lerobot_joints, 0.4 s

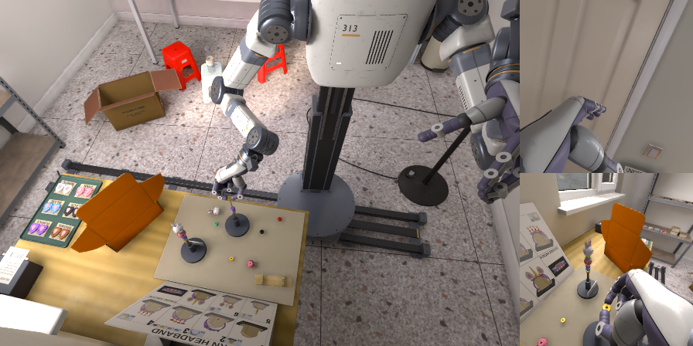R joints -12 33 -12 129 -16 -99 119, 411 -363 215, 47 0 -88, 0 -100 0, 2, tips 18 33 107, 18 58 108, 7 44 66, -10 42 58, -22 41 53. L joints 59 16 -22 122 30 -88 84, 571 42 678, 42 -78 -46, -91 -34 -25, 96, tips 15 12 123, 21 -106 124, 4 -106 125, -13 -107 122, -28 -104 102. Torso joints 897. Base. Camera 833 -199 1032, -54 -8 -84, -7 100 -5
{"right_j1.pos": -12.1, "right_j2.pos": 32.8, "right_j3.pos": -12.3, "right_j4.pos": 128.8, "right_j5.pos": -16.4, "right_j6.pos": -99.2, "right_j7.pos": 119.1, "right_grip.pos": 3, "right_thumb_x.pos": 18.0, "right_thumb_y.pos": 33.5, "right_thumb_z.pos": 106.6, "right_index_x.pos": 18.4, "right_index_y.pos": 57.6, "right_index_z.pos": 108.1, "right_middle_x.pos": 6.5, "right_middle_y.pos": 44.2, "right_middle_z.pos": 65.6, "right_ring_x.pos": -10.4, "right_ring_y.pos": 41.8, "right_ring_z.pos": 58.4, "right_little_x.pos": -21.8, "right_little_y.pos": 40.7, "right_little_z.pos": 52.9, "left_j1.pos": 59.4, "left_j2.pos": 15.8, "left_j3.pos": -22.2, "left_j4.pos": 121.8, "left_j5.pos": 29.7, "left_j6.pos": -88.5, "left_j7.pos": 83.9, "left_grip.pos": 100, "left_thumb_x.pos": 15.0, "left_thumb_y.pos": 12.0, "left_thumb_z.pos": 123.1, "left_index_x.pos": 21.1, "left_index_y.pos": -105.7, "left_index_z.pos": 124.2, "left_middle_x.pos": 4.0, "left_middle_y.pos": -106.2, "left_middle_z.pos": 125.3, "left_ring_x.pos": -12.6, "left_ring_y.pos": -106.9, "left_ring_z.pos": 121.5, "left_little_x.pos": -28.2, "left_little_y.pos": -104.4, "left_little_z.pos": 102.2, "t1.pos": 896.7, "forward.pos": 0.0, "left.pos": 0.0, "turn_left.pos": 0.0}

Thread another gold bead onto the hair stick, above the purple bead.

{"right_j1.pos": -12.0, "right_j2.pos": 33.4, "right_j3.pos": -12.8, "right_j4.pos": 128.5, "right_j5.pos": -16.1, "right_j6.pos": -99.1, "right_j7.pos": 120.0, "right_grip.pos": 0, "right_thumb_x.pos": 18.1, "right_thumb_y.pos": 36.9, "right_thumb_z.pos": 104.9, "right_index_x.pos": 18.9, "right_index_y.pos": 54.5, "right_index_z.pos": 106.3, "right_middle_x.pos": 6.5, "right_middle_y.pos": 43.9, "right_middle_z.pos": 68.1, "right_ring_x.pos": -10.4, "right_ring_y.pos": 41.9, "right_ring_z.pos": 59.5, "right_little_x.pos": -20.7, "right_little_y.pos": 40.0, "right_little_z.pos": 54.6, "left_j1.pos": 59.5, "left_j2.pos": 15.7, "left_j3.pos": -22.2, "left_j4.pos": 121.8, "left_j5.pos": 29.8, "left_j6.pos": -88.6, "left_j7.pos": 83.9, "left_grip.pos": 100, "left_thumb_x.pos": 15.0, "left_thumb_y.pos": 12.0, "left_thumb_z.pos": 123.1, "left_index_x.pos": 21.1, "left_index_y.pos": -105.6, "left_index_z.pos": 124.2, "left_middle_x.pos": 4.0, "left_middle_y.pos": -106.2, "left_middle_z.pos": 125.3, "left_ring_x.pos": -12.6, "left_ring_y.pos": -106.9, "left_ring_z.pos": 121.5, "left_little_x.pos": -28.2, "left_little_y.pos": -104.4, "left_little_z.pos": 102.2, "t1.pos": 896.1, "forward.pos": 0.0, "left.pos": -0.1, "turn_left.pos": 0.0}
